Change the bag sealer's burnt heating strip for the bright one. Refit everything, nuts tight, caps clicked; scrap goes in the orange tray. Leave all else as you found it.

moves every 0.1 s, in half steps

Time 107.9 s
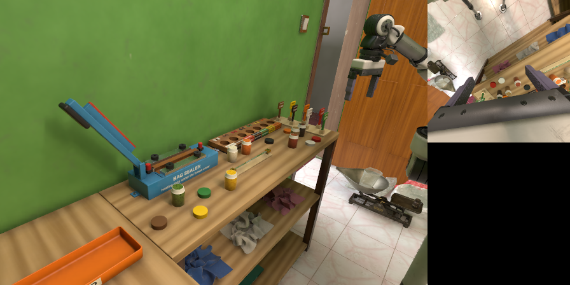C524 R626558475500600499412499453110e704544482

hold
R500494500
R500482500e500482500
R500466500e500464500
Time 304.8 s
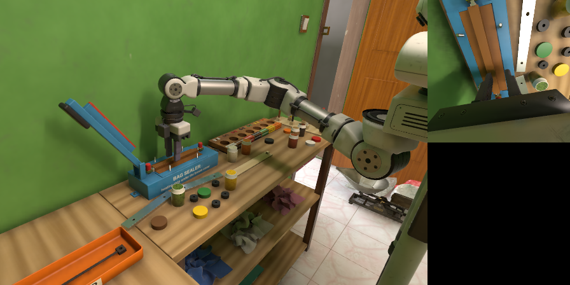C524 R466603434498600500576502435028e550554467

R470498395502492503500e449492449
R469500393502492503500e449498446
R470504395502492503500e450500444
R471512396502492503500e451504441
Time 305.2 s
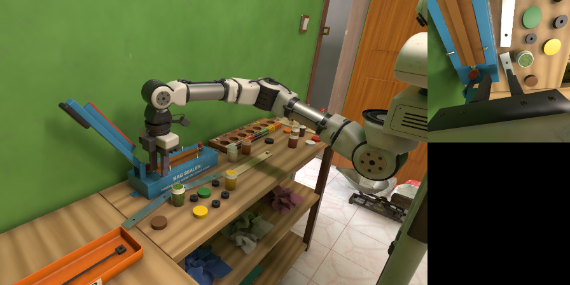C524 R459603411496600502580505440034e538553455

R476536414502490503500e460514452
R485568444501490502500
R491578473501492502500
R497564490
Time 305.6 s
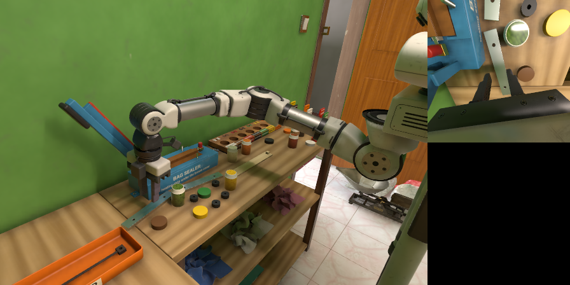C524 R455615397494600503583507445034e531559448

R499538498500498500500
R500516500
R500504500
hold
hold
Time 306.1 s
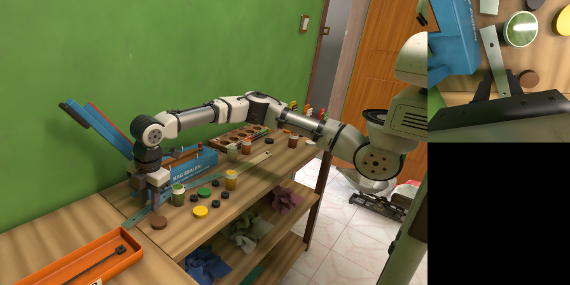C524 R455620397494600503584507446034e531562448

hold
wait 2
R500512500
R501524502500500500484e501502502
R501518502e501502502
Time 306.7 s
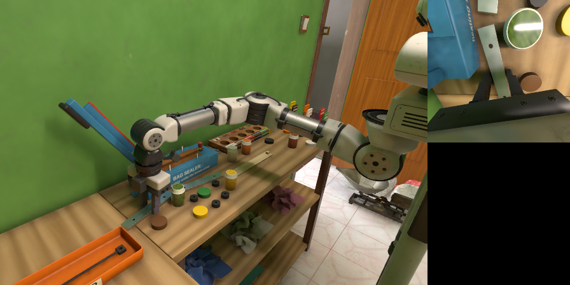C524 R455623397494600503584507446034e531562448

R500504500
hold
hold
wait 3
R500478500
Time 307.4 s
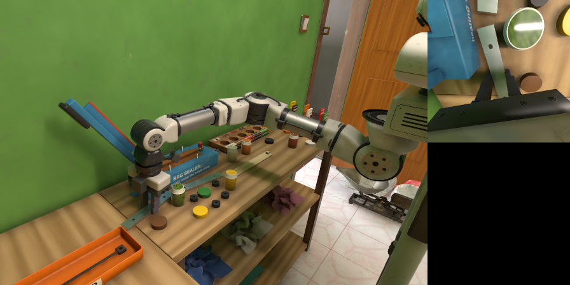C524 R455623397494600503584507446028e531563448

R500452500
R500422500501502502500
R500402500501504502500e505450490
R500394500500506500500e504446484
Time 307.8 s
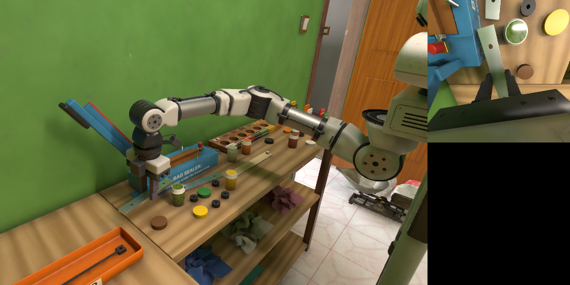C524 R455608397494600504583507445028e532556447

R502392499e506448483
R500394500500504500500e507450480
R501396506500504500500e507452480
R502404527500506500500e513458490
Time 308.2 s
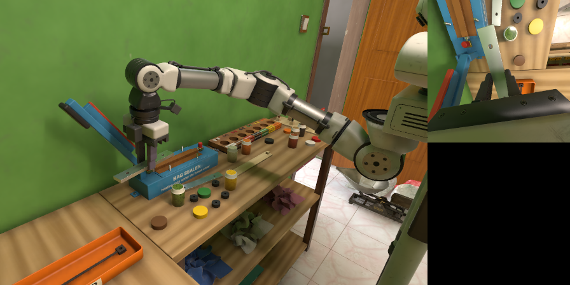C524 R455585397494600504581507442028e533545443

R505414551500506500500e520464502
R509440576500506500500e527476521
R510466594500504500500e532488537
R509488604500504500500e531496544
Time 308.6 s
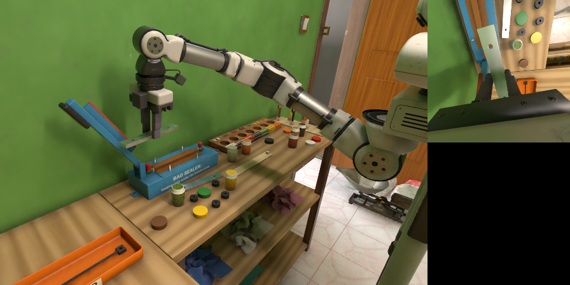C524 R457571413494600504579507439028e538539447

R510496606500504500500e531502544
R512500605502504499500e531504540
R511506603502504499500e529506536
R510522599500504500500e525512538
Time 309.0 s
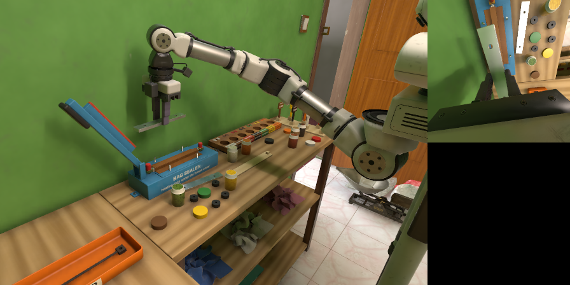C524 R459571436494600504577507437028e545540456

R510544590500504500500e527524542
R507570566500506500500e521534539
R503590540e513542534
R501598518502504499500e510548529
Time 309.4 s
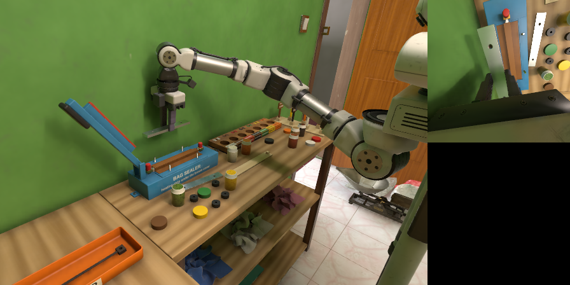C524 R460586451494600504575507434028e550547464

R500594504500504500500e506542522
R499572498500502500500
R500546500
R502524499
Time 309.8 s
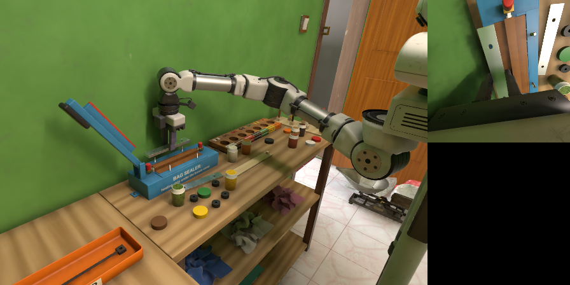C524 R460602451495600505574507433028e551554468

hold
hold
hold
hold
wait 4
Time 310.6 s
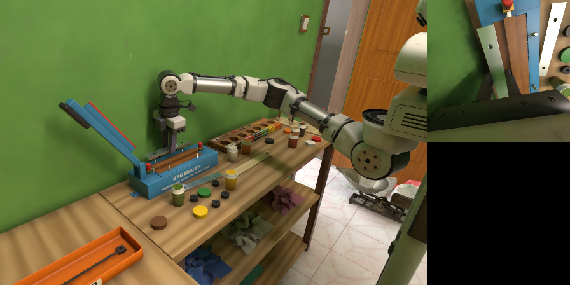C524 R461603451495600505574507433028e551555468

R500508500
R500518500500502500500
R501522502
R500522500
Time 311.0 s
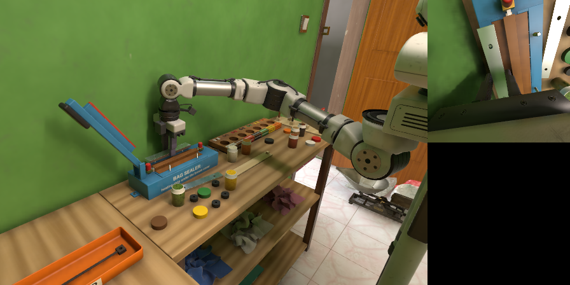C524 R461607451495600505573507432028e551557469

R500518500
R500516500
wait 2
R500504500500500500510
R500504500500500500507
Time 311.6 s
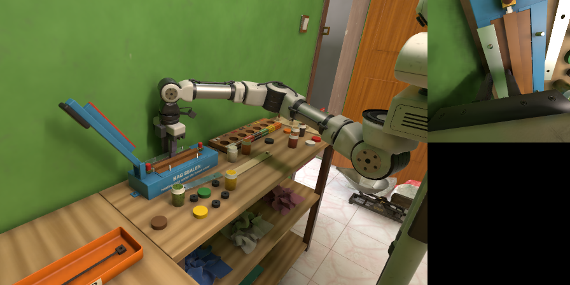C524 R461609451495600505573507432028e551558469

hold
hold
R502500499
R502482499
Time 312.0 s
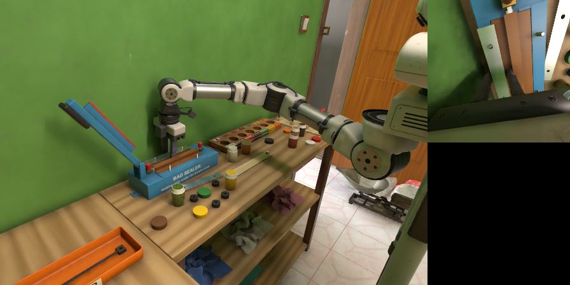C524 R461609451495600504573507432035e551558469

R506464494500502500500e505476497
R532460476497506499500e521470508
R562470456496508498500e538476521
R579484446495510496500e547484528
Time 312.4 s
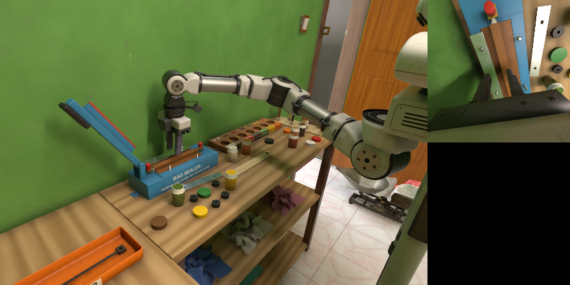C524 R467602446495600503570506429035e555553471

R588498440495510496500e547490528
R590512439495510496500e546496526
R581530444495512496500e537506522
R551560465495510496500e520524518
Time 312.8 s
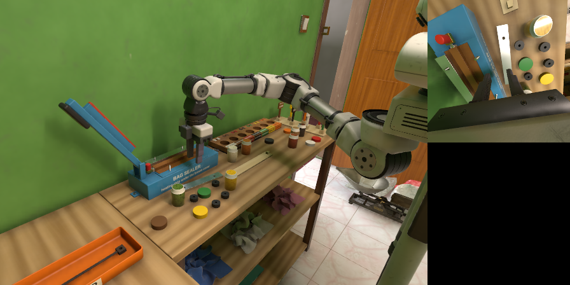C524 R486604434498600501565502424035e565552477

R520586486498508497500e503538512
R504578495499508498500e498536508
R502552499e499528505
R500526500e499514503
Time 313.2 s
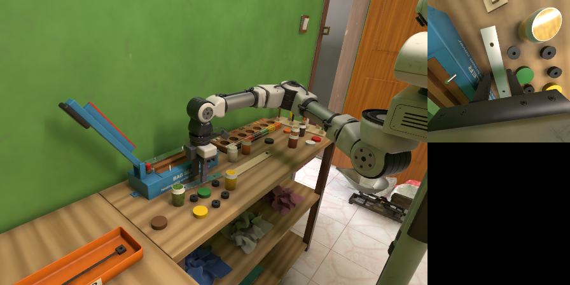C524 R488619432500600500561500420035e565559479

R500510500
hold
hold
R500500500
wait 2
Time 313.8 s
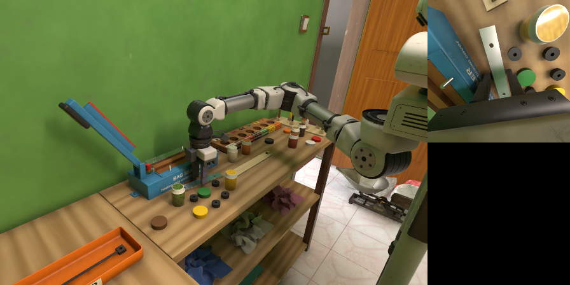C524 R488620432500600500561500420035e565560479

R500512500
R500524500500500500483
R500518500
hold
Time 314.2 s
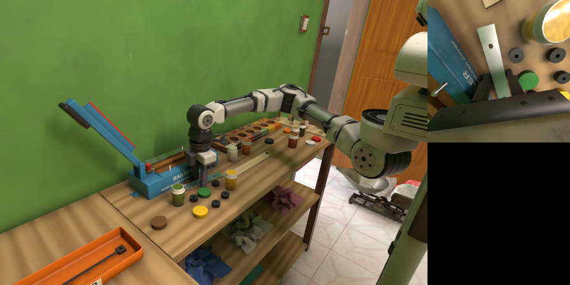C524 R488623432500600500561500420032e565562479

hold
hold
hold
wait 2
R500484500
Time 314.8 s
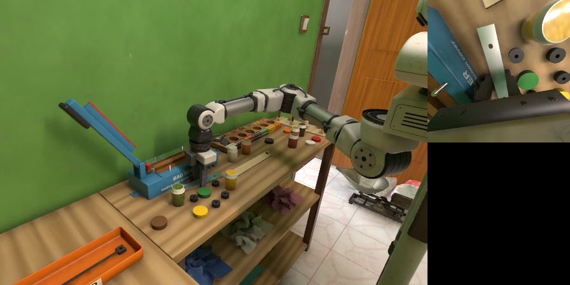C524 R489623432500600500561500420027e565562479

R500462500500496500500
R498438501500492500500e504468495
R495420503500490500500e502460492
R482416509500488500500e492464486
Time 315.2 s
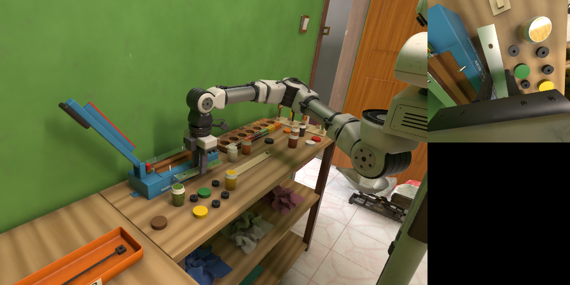C524 R488609432499600500565500424027e566556478

R466424513500486500500e479470480
R450454521500486500500e468486477
R441484526500488500500e463498478
R455508522500492500500
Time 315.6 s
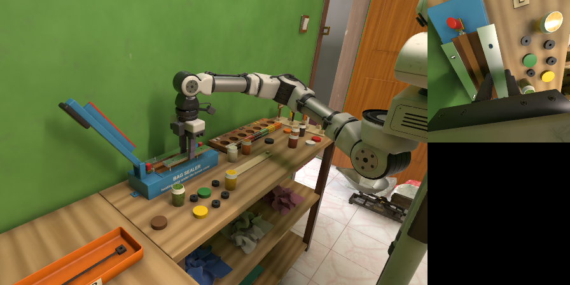C524 R477601437500600499572500431027e560553474

R475516513500496500500
R490512503
R498506501
hold
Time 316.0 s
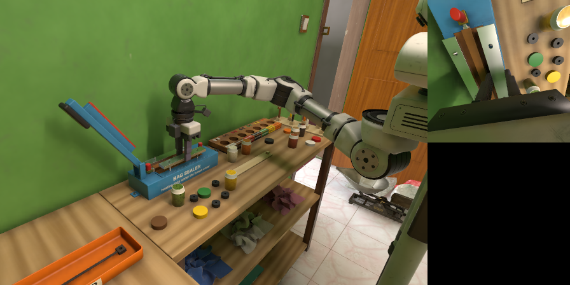C524 R475603438500600499573500432027e557554473

hold
R500498500
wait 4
R500508500
R500518500
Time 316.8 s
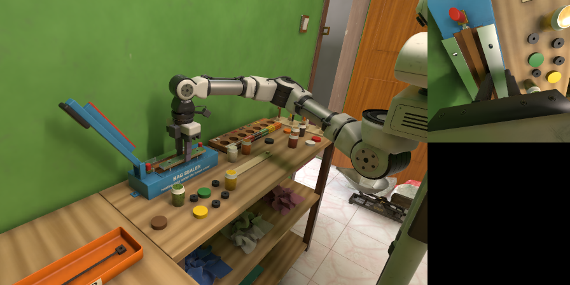C524 R475604438500600499573500432027e557555473

R500522500
R500520500500498500500
R500518500
R500516500
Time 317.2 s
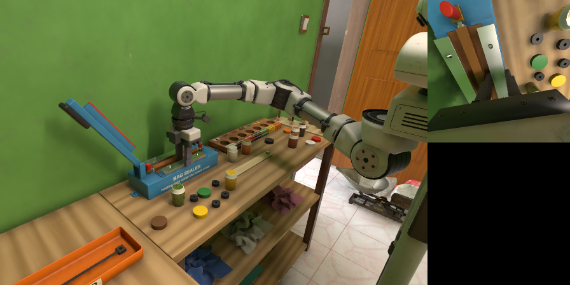C524 R475609438500600499574500432027e557557474

hold
hold
R500504500500500500510
R500504500500500500507
hold
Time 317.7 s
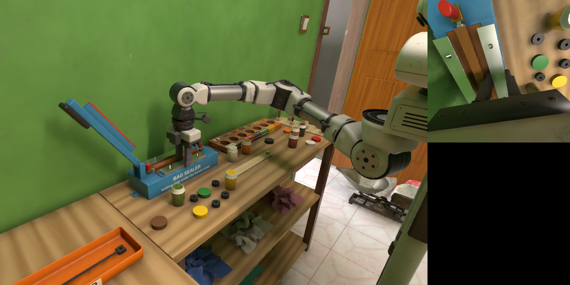C524 R475609438500600500574500432034e557558474

hold
R500500500
R500484500
R502466496
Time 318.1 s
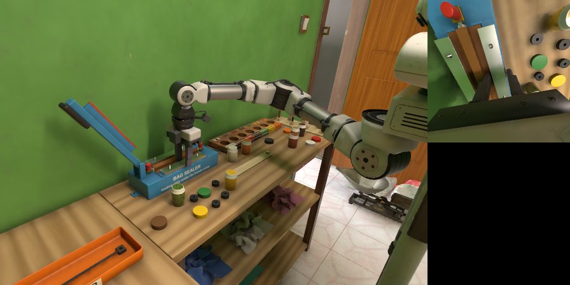C524 R475607438500600500574500432034e557557474

R510458473e499470491
R520464444
R527478421
R532494409e487486487
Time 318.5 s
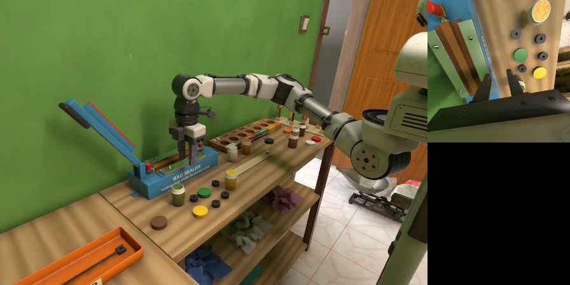C524 R480601425500600500574500432034e557552472

R533514408e482494485
R530532417e481506488
R520558444e484522496
R510576471e487534501
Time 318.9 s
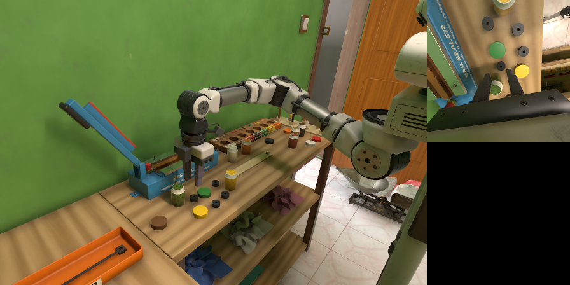C524 R485610410500600500574500432034e553553469

R504568488e493532504
R501546497e498522504
R500522500
R500508500
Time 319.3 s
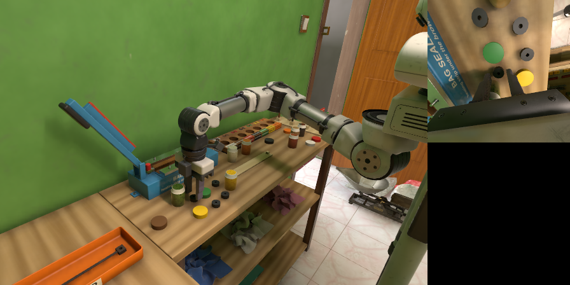C524 R485619409500600500574500432034e551558470

R500502500
hold
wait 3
R500508500
R501516502
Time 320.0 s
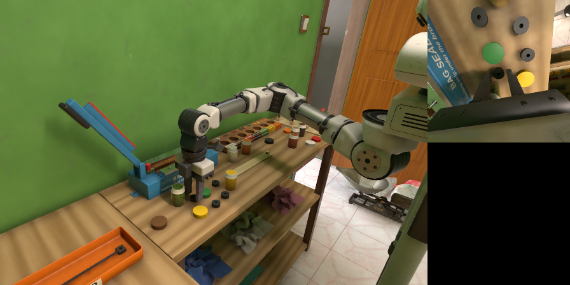C524 R485620409500600500574500432034e551559470

R501518502
R500516500
R500510500
hold
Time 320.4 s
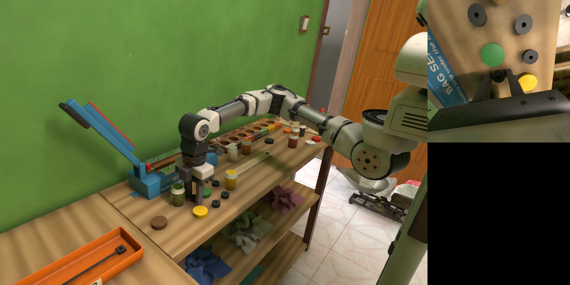C524 R485623409500600500574500432034e551561470

hold
R500500500500500500480
hold
hold
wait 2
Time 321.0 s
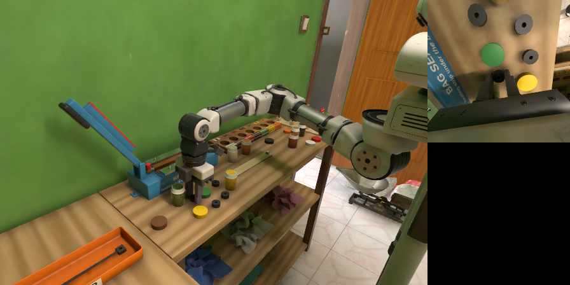C524 R485623409500600500574500432025e551561470

hold
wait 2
R500478500500496500500
R498452501500488500500
R494426506500466500500e504468495
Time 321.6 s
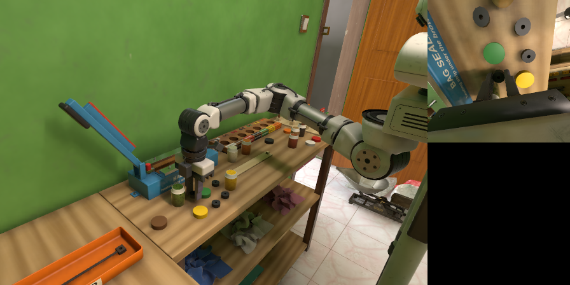C524 R485618409500600500576500435024e552559470

R489414509500442500500e502466492
R480424517499418498500e498480492
R474446523501402497500e490498492
R469466526501394497500e486510492
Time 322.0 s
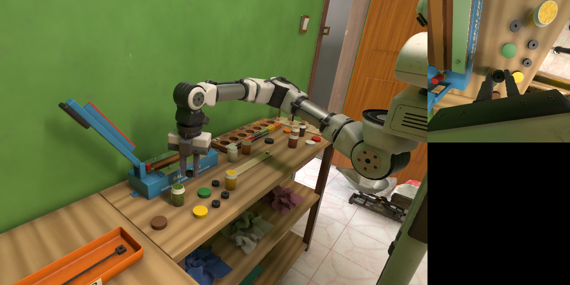C524 R481602413500600499599500488024e551555468

R469480526502390499500e487514494
R468490528500390500500e488518496
R468496528499392498500e487516494
R466500529501392497500e485514490
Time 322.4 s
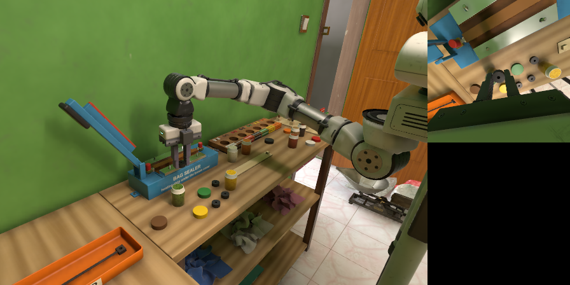C524 R474599419501600499577500564024e548558467

R466502529502390499500e485514490
R468504528500390500500e489514493
R470506527500396500500e489512493
R476512522500416500500e490516495
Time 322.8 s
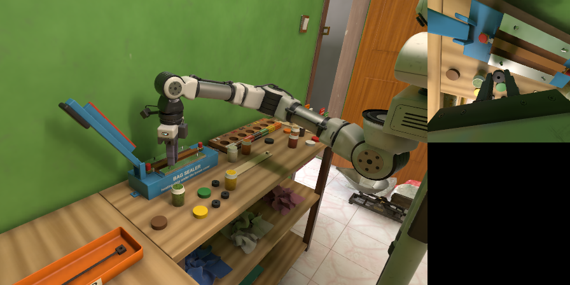C524 R467600425501600500507500600024e545561465

R483518515500440500500e493510497
R491514508500468500500e497508499
hold
hold
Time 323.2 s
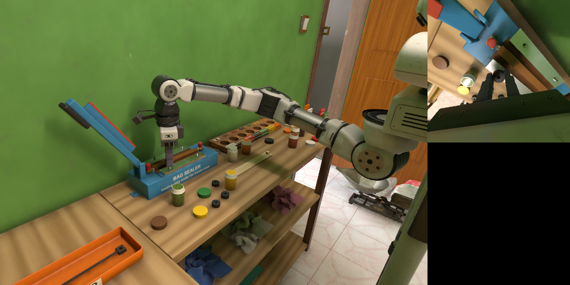C524 R465602427500600500478500598024e544563465

hold
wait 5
R503502501
hold
R501508502
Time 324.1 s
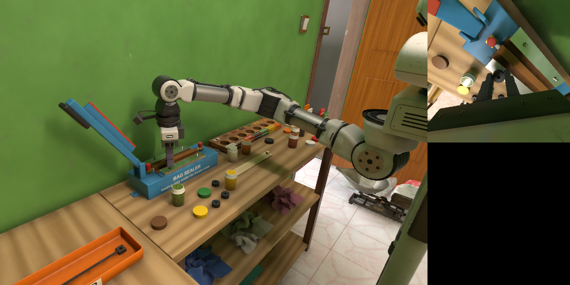C524 R465603427500600500479500598024e545563465

R500514500
R500516500
R500512500
R500506500
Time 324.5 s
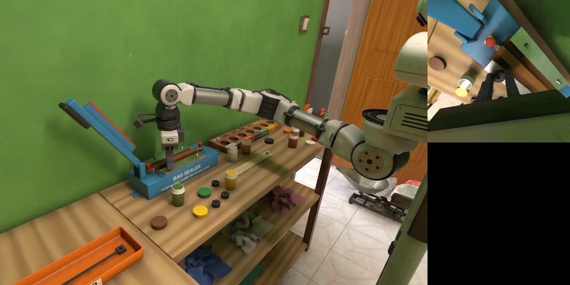C524 R465605427500600500479500598024e545565465

hold
hold
R502504499500546500500e500496500
R502504499501594502500
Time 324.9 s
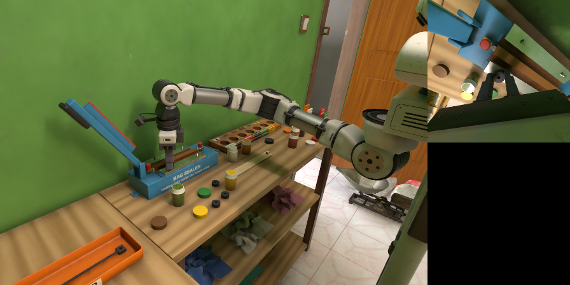C524 R465605427500600500502500600024e545564465

R502504499501614502500e503492501
R500504500501616502500
R500504500501616502500e503492501
R500504500501614502500
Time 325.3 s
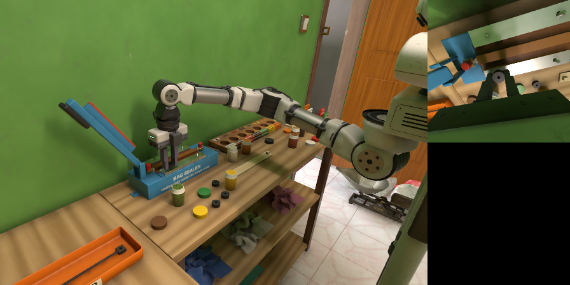C524 R465605427500600499577500564024e545563465

R500504500501614502500e503490501
R500504500501616502500
R503504501501616502500e503490501
R503504501499616503500
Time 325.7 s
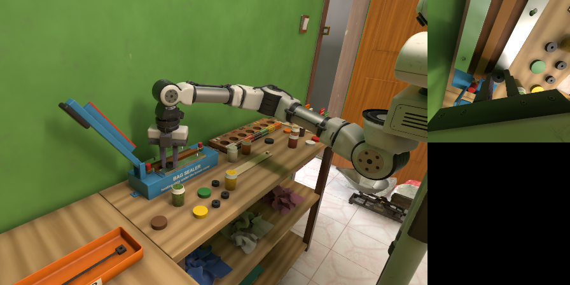C524 R465605427500600500599500484024e545561465

R503504501499616503500e507488503
R503502501499616503500
R503502501499614503500e503488501
R503502501499614503500
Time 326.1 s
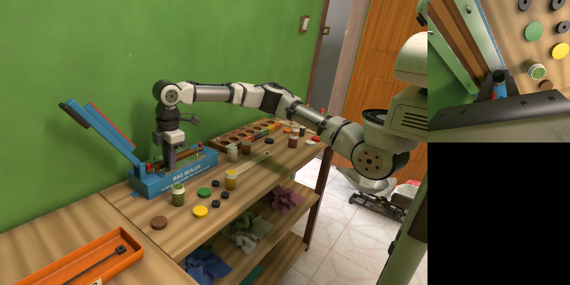C524 R465605427499600499552500415024e546559465

R503502501501616502500e504486500
R503502501501616502500
R503502501501616502500e503484498
R503502501501616502500
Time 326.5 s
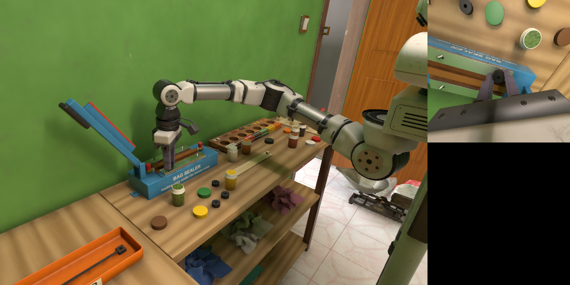C524 R465605427499600500469499405024e547556465

R503502501501616502500e503482498
R503502501501616502500
R503502501500614500500e501480495
R503502501500614500500
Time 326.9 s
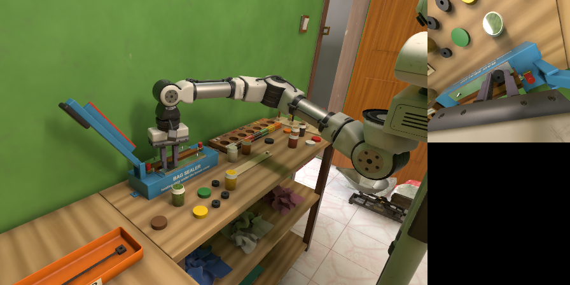C524 R465606427500600500408500461024e547552464

R503502501501616502500e504480495
R503502501501616502500
R502502499499616503500e504480495
R502502499499608503500
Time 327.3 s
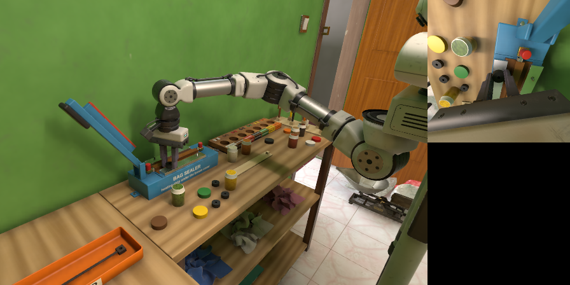C524 R465606427500600500410500544024e547548463

R503502501501568502500
hold
hold
hold
R503502501500502500510
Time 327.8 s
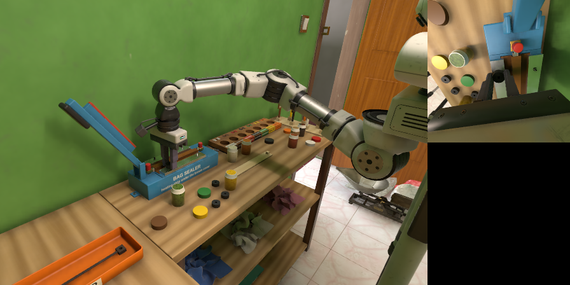C524 R465606427501600500421500561024e548547462

hold
hold
hold
hold
hold
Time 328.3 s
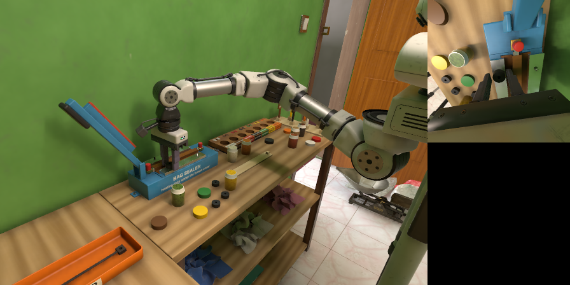C524 R466606427501600500421500561034e548547463

R497500499500474500500e500500500
R497500499500428500500
R500500500499398498500e499516505
R501500502501388497500
